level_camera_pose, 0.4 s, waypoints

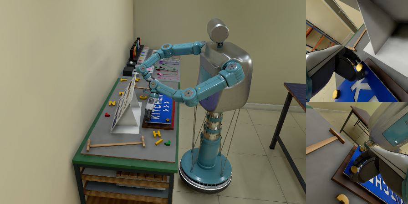R 34 921 1761, 3 100 0, 99 -3 -15, 32, tips 15 23 124, 24 70 126, 7 71 125. L -7 922 1373, -1 100 -3, 27 3 96, 34, tips 15 -23 124, 24 -72 125, 7 -71 125. Base. Camera 1820, 1 50 86, 100 -2 0
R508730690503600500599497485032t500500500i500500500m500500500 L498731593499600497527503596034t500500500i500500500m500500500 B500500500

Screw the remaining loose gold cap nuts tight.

R508730690503600498578497438005t503528492i499486496m499487496 L498731593498600497568504573007t501482496i499509499m499510498
